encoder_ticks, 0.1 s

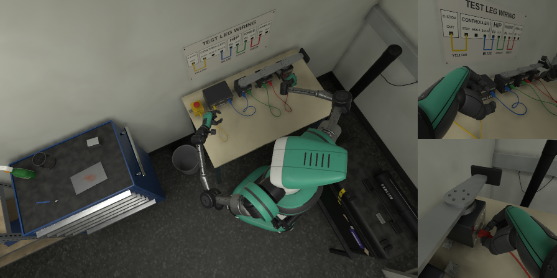R joints 78 78 -95 100 29 -80 154, 496 -552 49, 52 -21 -83, -26 -96 9, 1, tips 15 37 123, 15 61 126, 7 45 63, -10 43 56, -22 42 51. L joints 44 29 -30 98 85 -56 12, 533 3 204, -16 -75 -64, -84 44 -31, 13, tips 15 -27 124, 15 -67 125, 6 -43 74, -10 -40 66, -22 -39 60. Torso joints 274. Base. Camera 60 390 1620, 28 -16 -95, -66 -75 -6
2936,2940,962,3188,2377,1132,3800,1,15,37,123,15,61,126,7,45,63,-10,43,56,-22,42,51,2553,2383,1710,3161,3012,1416,2186,13,15,-27,124,15,-67,125,6,-43,74,-10,-40,66,-22,-39,60,274,0,0,2048

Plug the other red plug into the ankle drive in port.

2936,2913,966,3154,2379,1143,3792,0,20,68,109,22,27,109,7,45,63,-10,43,56,-21,41,52,2556,2379,1708,3151,3013,1415,2182,13,15,-27,124,15,-66,125,6,-44,74,-10,-40,66,-21,-39,60,274,0,0,2048
